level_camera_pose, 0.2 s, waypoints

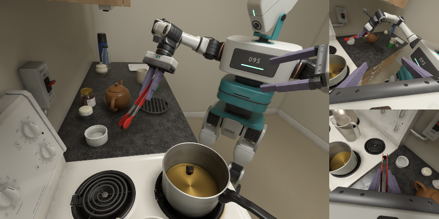R -50 314 582, -35 82 -46, -79 1 61, 23. L 364 174 533, -61 49 63, 46 -42 78, 128. Camera 524, 4 54 84, 100 -8 0
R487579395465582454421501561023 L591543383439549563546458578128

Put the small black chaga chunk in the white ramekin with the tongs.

R476580400466586462427501568017
